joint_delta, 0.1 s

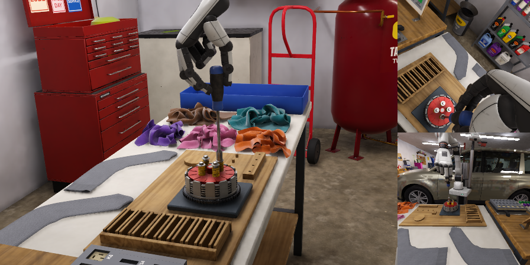R joints -9 15 78 -17 85 -48, 619 124 303, -29 -17 -94, 80 49 -34, 25, tips 21 43 176, 34 88 178, 9 91 177, -14 60 80, -31 59 73. Torso joints 453. Base. Camera 11 933 506, 61 -74 -30, -78 -63 -4

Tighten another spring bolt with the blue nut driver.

R483480525431475755485t502517495i498492498m500491497r500500500l501500500 B500500500
